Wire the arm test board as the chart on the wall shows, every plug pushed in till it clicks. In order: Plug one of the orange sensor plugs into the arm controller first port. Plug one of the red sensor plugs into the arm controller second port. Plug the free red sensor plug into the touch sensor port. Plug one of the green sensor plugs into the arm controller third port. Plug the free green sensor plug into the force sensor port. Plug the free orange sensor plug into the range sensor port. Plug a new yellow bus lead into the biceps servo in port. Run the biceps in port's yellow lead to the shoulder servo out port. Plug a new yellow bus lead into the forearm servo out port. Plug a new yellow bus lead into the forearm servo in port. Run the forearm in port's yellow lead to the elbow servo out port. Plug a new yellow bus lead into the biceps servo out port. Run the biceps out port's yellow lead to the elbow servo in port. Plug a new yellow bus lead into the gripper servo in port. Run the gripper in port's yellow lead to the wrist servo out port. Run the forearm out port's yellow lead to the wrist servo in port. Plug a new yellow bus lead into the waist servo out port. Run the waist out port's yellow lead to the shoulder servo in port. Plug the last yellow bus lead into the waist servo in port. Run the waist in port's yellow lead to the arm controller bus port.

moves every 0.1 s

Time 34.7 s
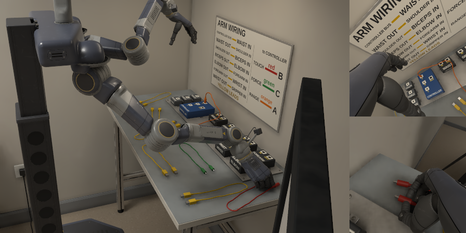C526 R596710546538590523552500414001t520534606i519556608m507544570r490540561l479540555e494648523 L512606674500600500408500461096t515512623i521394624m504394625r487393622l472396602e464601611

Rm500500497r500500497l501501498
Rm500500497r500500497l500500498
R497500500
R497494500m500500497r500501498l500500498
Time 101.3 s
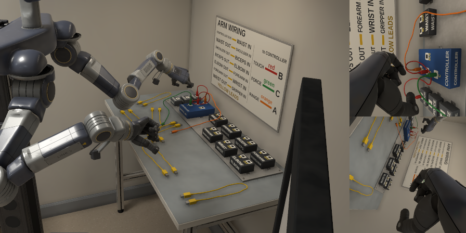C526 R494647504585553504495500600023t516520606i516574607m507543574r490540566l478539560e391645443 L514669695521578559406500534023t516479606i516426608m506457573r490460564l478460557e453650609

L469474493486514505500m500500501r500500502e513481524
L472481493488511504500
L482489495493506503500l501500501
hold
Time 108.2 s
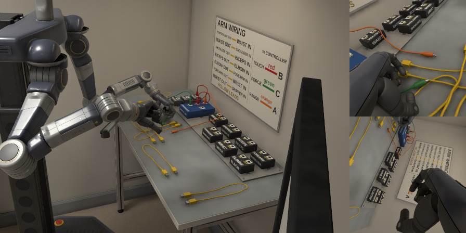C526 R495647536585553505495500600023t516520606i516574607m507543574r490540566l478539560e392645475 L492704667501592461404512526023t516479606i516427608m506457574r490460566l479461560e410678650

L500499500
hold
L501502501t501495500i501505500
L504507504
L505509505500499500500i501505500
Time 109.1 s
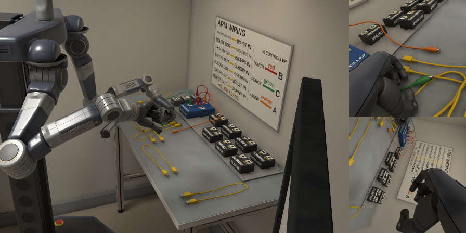C526 R495647536585553505495500600023t516520606i516574607m507543574r490540566l478539560e392645475 L495709668502592461404513525012t517473606i518436608m506457574r490460566l479461560e411678650

L495502491t500496500
L494502487t501497499i501504498m500500499l500500499
L494503486t501493497i502509496m500500497r500500497l501500498
L495504489t501490496i502512495l501500497
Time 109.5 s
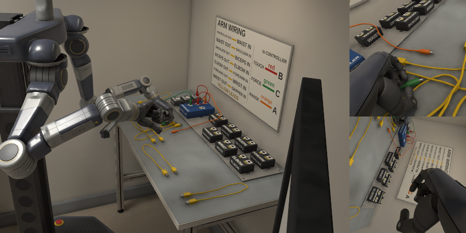C526 R495647536585553505495500600023t516520606i516574607m507543574r490540566l478539560e392645475 L493710663503592461404513525003t518467604i519442605m506457572r490460564l479461558e407679648

L496506494t500501501i499497502m500500501r500500501l500500501
L498506498i498493504
Lt500504502i498492504l500500502
Lt500504503i500497501
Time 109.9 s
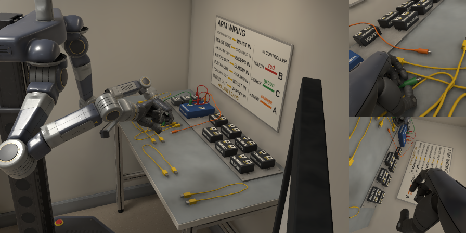C526 R495647536585553505495500600023t516520606i516574607m507543574r490540566l478539560e393645475 L492710663502592461404513525006t518467604i517435608m507457574r490460566l479461560e406679647

Lt499505504
Li500501500
Lt499501504i500504500
Lt499499503i500505500
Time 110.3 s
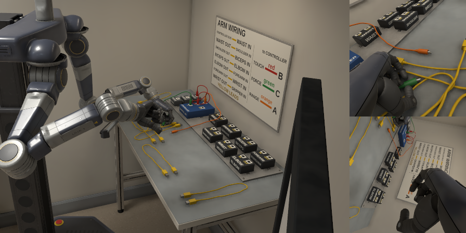C526 R495647536585553505495500600023t516520606i516574607m507543574r490540566l478539560e393645475 L492710663502592461404513525005t518467605i518437608m507457574r490460566l479461560e407679647

Lt500498502i501505500
Lt500498501i501505499
Li501505499
Lt500503501i500501499
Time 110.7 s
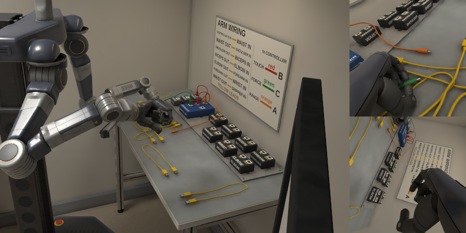C526 R495647536585553505495500600023t516520606i516574607m507543574r490540566l478539560e393645475 L492710663502592461404513525001t518465605i519442608m507457574r490460566l479461560e407679647

Lt500495498i501507496m500500499r500500498l500499499
Lt501488495i503514492m500500497r500500497l501500497
Lt502482492i504518489
Lm500500497r500500497l501500497
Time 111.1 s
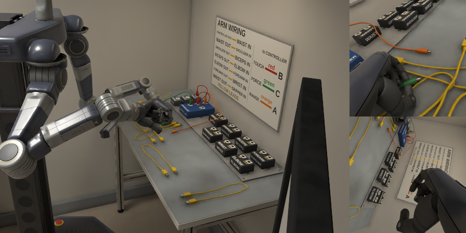C526 R495647536585553505495500600023t516520606i516574607m507543574r490540566l478539560e393645475 L492710663502592461404513525000t518465604i518443608m507457571r490460563l479461557e407679647

Li504518488m500500497r500500497
Lt502482491m500500497l500500497
Lm500500497r500500497l500500498
Lm500500497l500500498
L499502499m500500497r500499497l500499498
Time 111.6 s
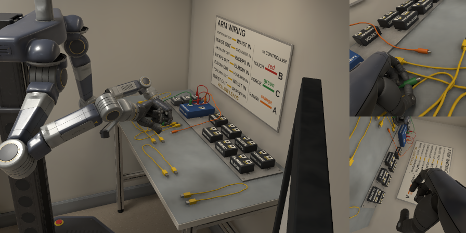C526 R495647536585553505495500600023t516520606i516574607m507543574r490540566l478539560e393645475 L492710663502592461404513525000t518465605i518443608m507457567r491460560l479461554e407679647

L499494499
L500485500i504519487m500499498l500499498
L501473504501500500500m500499498r499499498l500499499
L501465508503499500500
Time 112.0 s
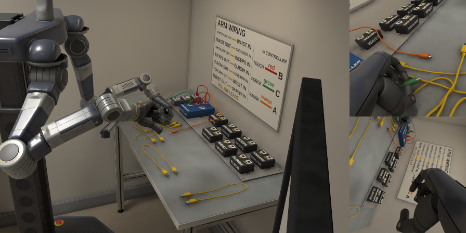C526 R496647536585553505495500600023t516520606i516574607m507543574r490540566l478539560e392645475 L493704663502592462404512525000t518465606i519443609m507456564r490459557l479460552e408678648

L504458513506498499500
L507453517510498498500
L509451522512498498500t502482489m500499499r500498499l500499499
L510451526514497499500
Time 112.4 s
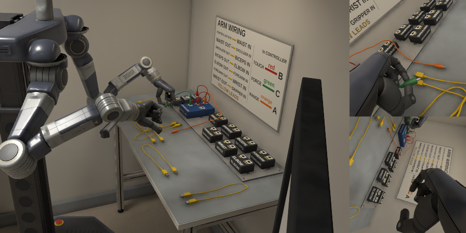C526 R495647536585553505495500600023t516520606i516574607m507543574r490540566l478539560e392645475 L496684671505597475403511523001t518465606i519443609m507455563r490458556l478459551e416676653

L512453530516497499500
L513455532516497497500
L513459534516497494500
L513463536517496490500
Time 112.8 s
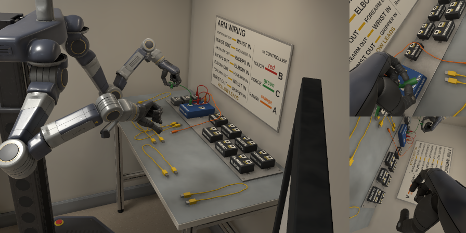C526 R496647536585553505495500600023t516520606i516574607m507543574r490540566l478539560e392645475 L502665686511599499403511521001t518465606i519443609m507455562r490457556l478458550e428669662

L513467538517495488500
L514471540517494487500
L515476542519494487500
L517483543520493489500
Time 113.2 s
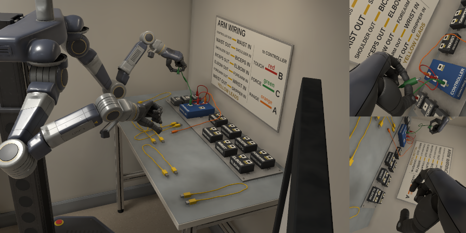C526 R495647536585553505495500600023t516520606i516574607m507543574r490540566l478539560e392645475 L510652705528592527405524518001t518465606i519443609m507455562r490457556l478458550e431666666

L518493545521492493500
L519505544522492497500
L518519541523492503500
L517531536521494508500
